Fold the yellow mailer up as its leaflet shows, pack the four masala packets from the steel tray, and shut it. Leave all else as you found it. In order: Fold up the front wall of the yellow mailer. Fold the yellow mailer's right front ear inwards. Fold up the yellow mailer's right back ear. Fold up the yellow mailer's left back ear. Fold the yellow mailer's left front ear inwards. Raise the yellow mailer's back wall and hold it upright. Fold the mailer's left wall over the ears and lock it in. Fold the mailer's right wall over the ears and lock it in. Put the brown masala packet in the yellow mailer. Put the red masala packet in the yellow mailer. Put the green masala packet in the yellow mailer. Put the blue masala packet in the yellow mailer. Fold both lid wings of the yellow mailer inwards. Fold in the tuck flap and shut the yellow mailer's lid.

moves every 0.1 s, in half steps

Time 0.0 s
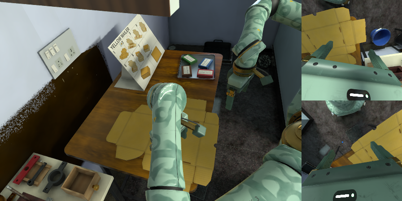C544 R566641388500600499433500426110e602580452 L502636336500600500432500427110e504599266

hold
B501499503
B505498511
B510496523
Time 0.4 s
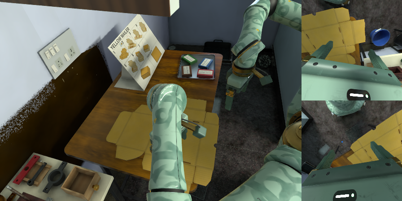C544 R564641388500600499434499425110e600580452 L501636334500600500434500425110e504599265

L500500500 B514495534
R500500500 B518493543
B521492550
B524491556
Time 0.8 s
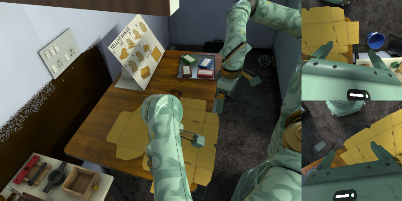C544 R554641386500600499445500417110e583580454 L498636325500600500444500417110e510599257

B525491558
B525491558
B524492556
B522492552
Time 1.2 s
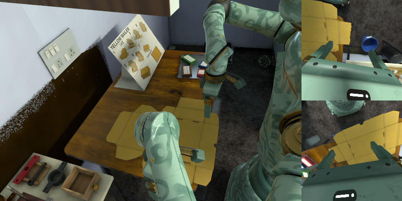C544 R540641382500600499459500409110e558580454 L496636312500600500458500409110e518599247

B519493544
B515494535
B511496524
B505498513
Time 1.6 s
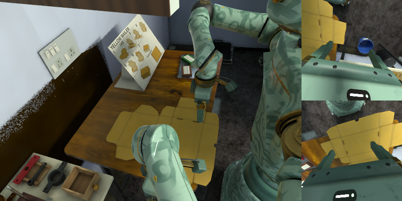C544 R533642379501600499468500405110e542580452 L495636305500600500467500406110e525599242

hold
hold
hold
hold
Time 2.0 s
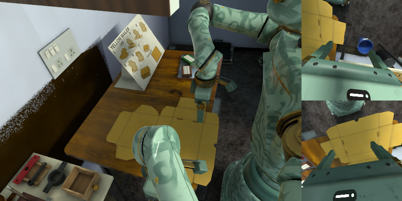C544 R533641379500600499468500405110e541580451 L495636305500600500467500405110e525599241

hold
hold
R502500501e503496499 L500500500e503494499
R500502500e505492498 L500502500e507488499
Re508488497 Le509482500
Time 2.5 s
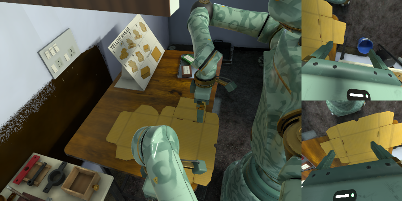C544 R533642379500600499468500405110e541579451 L495636305500600500467500406110e526598241

Re508486497 Le509480500
Re511484497 Le509478500
Re511482497 Le509476500
Re511480497 Le511474501
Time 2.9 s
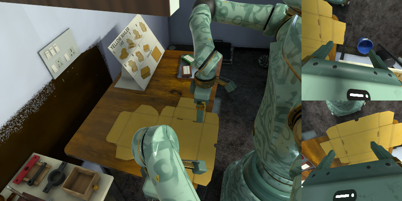C544 R533642379501600499468500405110e543576450 L495636305501600500467500405110e528594241

Re511482497 Le511476501
R502500501e512480495 Le511474501
Re512480495 Le511474501
R502498501e510482494 Le508476502
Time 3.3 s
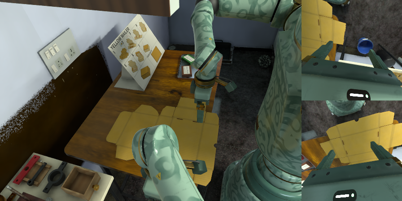C544 R533642379501600499468500405110e546572449 L495637305501600500467500406110e530588241

Re509486496 L501498498e508480502
R500498500e506488497 Le506484501
Re505490496 L500496500e504486500
Le502492501
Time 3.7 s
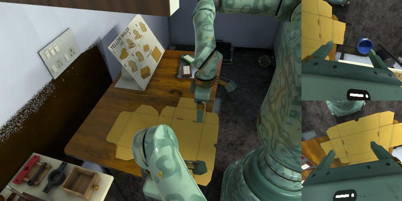C544 R533642379501600499468500405110e547569448 L495636304501600500467500405110e531585242

hold
hold
hold
hold
R506498497499502497500
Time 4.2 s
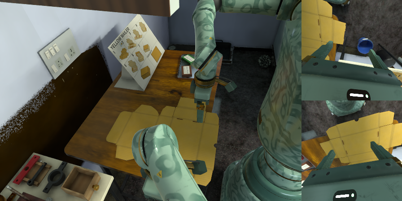C544 R533642379500600499468499405110e547569448 L495636305501600500467500405110e531584242

R511500492496506495500e501500498
R518500487491510491500e502500501
R525500482489514487500e502502501
R532502474487520482500e500504500
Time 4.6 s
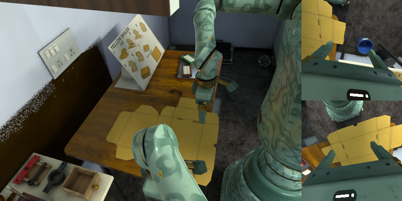C544 R536642376507600494462497408110e548569449 L495636305500600500467500405110e531584242

R535498467482526477500e501504503
R541494460481530472500e501506503
R546490454478536468500e502508505
R547484448476542463500e503508504
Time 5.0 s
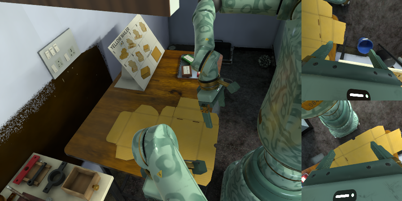C544 R545641368522595478442495419110e548570449 L495636305500600500467500405110e531584242

R547476441477548457500e503510504
R540466435477554452500e503510504
R535458433478560446500e503510506
R525450430479566442500e503512506
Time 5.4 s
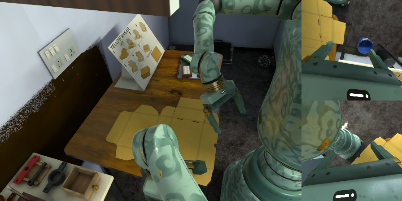C544 R553634355539579453416510447110e548571450 L495636305500600500467500405110e531584242

R514444430480568438500e504510509
R502440431480570433500e503506506
R489438435484572431500e503502504
R474442441487572430500e501498503
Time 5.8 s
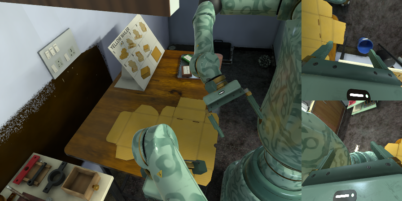C544 R554623341539552424413548488110e549572450 L495636305500600500467500405110e531584242

R461450450489574429500e501496503
R448462462495576427500e501494503
R437476474499578425500e501492503
R430494488502578427500
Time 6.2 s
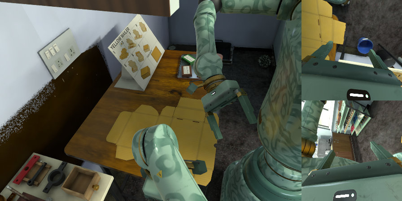C544 R544615332516535408453585524110e548570451 L495636305500600500467500405110e531584242

R424512503507580425500
R429532519510580424500
R437548535515578429500e502492501
R447562549518578431500
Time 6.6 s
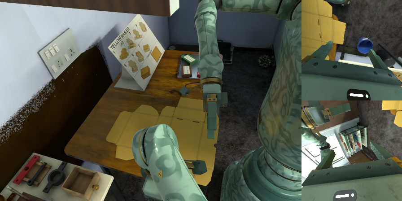C544 R530619334487540409513591538110e549568451 L495636305500600500467500405110e531584242

R463572562523576433500
R478578572526574437500e500492500
R492576579528570442500
R508572585528566447500e500490500
